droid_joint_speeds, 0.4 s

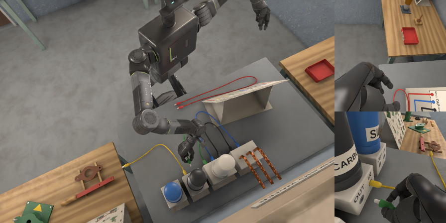R joints 91 38 -126 97 -123 88 11, 487 -332 896, 48 -12 -87, -34 -94 -6, 2, tips 18 36 124, 16 60 125, 7 45 62, -10 43 55, -22 42 51. L joints 127 108 -86 134 -93 103 -56, 288 430 1204, 53 -46 -71, -13 -88 46, 16, tips 15 -25 124, 16 -69 126, 7 -43 74, -10 -40 66, -21 -39 59. Torso joints 370. Base. Camera 629 -528 2089, -34 24 -91, 67 74 -6

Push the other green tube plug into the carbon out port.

[-0.01, 0.00, -0.03, -0.03, -0.07, -0.06, -0.07, 1.00, -0.005, -0.026, 0.023, -0.006, 0.020, 0.021, 0.000, 0.000, 0.000, 0.000, 0.003, -0.001, 0.000, 0.000, 0.000, 0.00, 0.00, 0.00, 0.00, 0.00, 0.00, 0.00, 0.83, 0.000, 0.000, 0.000, 0.000, 0.000, 0.000, 0.000, 0.000, 0.000, 0.000, 0.000, 0.000, 0.000, 0.000, 0.000, -0.001, 0.000, 0.000, 0.000]
